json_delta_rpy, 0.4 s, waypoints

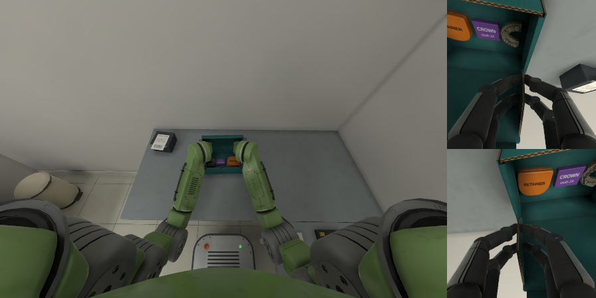R 571 -97 148, 64 -4 -77, 9 100 2, 0, tips 19 -9 145, 18 3 145, -18 6 146, -18 -6 146. L 565 106 147, 63 7 -77, -14 99 -3, 0, tips 18 8 146, 18 -4 145, -18 -7 146, -18 6 146. Base. Head 0 55. Camera 106 0 799, 57 0 -82, 0 -100 0

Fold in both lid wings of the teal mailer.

{"right": {"position": {"x": -19.4, "y": 0.3, "z": -27.6}, "rotation": {"roll": -0.5, "pitch": -21.5, "yaw": 1.7}, "thumb": {"thumb_x": 0.0, "thumb_y": 28.2, "thumb_z": -17.6}, "index": {"index_x": 0.0, "index_y": -34.6, "index_z": -26.9}, "middle": {"middle_x": 0.0, "middle_y": -38.5, "middle_z": -29.5}, "ring": {"ring_x": 0.0, "ring_y": 37.6, "ring_z": -28.8}}, "left": {"position": {"x": -19.8, "y": -0.6, "z": -27.8}, "rotation": {"roll": 1.4, "pitch": -21.7, "yaw": -1.5}, "thumb": {"thumb_x": -0.5, "thumb_y": -28.8, "thumb_z": -17.9}, "index": {"index_x": 0.0, "index_y": 35.9, "index_z": -27.4}, "middle": {"middle_x": 0.0, "middle_y": 38.1, "middle_z": -27.9}, "ring": {"ring_x": 0.0, "ring_y": -37.2, "ring_z": -28.5}}}
